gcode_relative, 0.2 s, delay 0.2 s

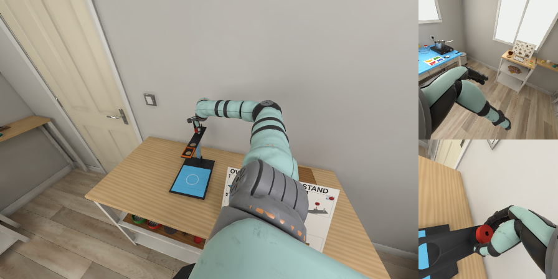R 437 -638 277, -2 0 -100, 78 -62 -2, 40, tips 13 13 105, 18 66 106, 3 66 106. L 433 301 602, 64 -40 -65, -43 -89 13, 81, tips 13 10 103, 18 -89 104, 3 -89 105. Base. Head -60 37. Camera 36 -77 727, 40 -69 -60, -87 -50 0

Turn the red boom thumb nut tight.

T1 G91 G1 X0.6 Y-1.8 Z-0.2 A-0.4 B0.2 C20.0 S40.9
T2 G91 G1 X-0.4 Y0.0 Z0.1
